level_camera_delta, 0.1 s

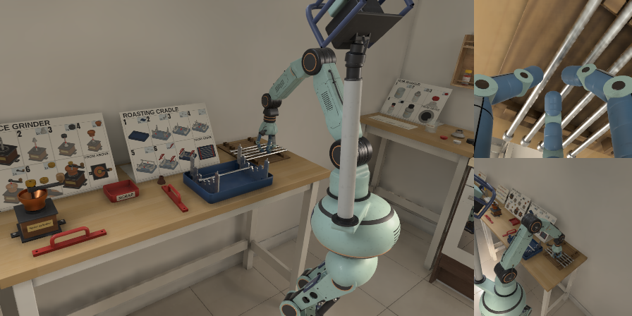R 188 642 1634, 0 100 0, -60 0 80, 21, tips 0 -19 146, 16 9 147, -16 9 147. Base. Camera 1604, 3 39 92, 100 -6 0

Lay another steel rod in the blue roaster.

R500520500500500500501t500500500i500500500m500500500 B500500500
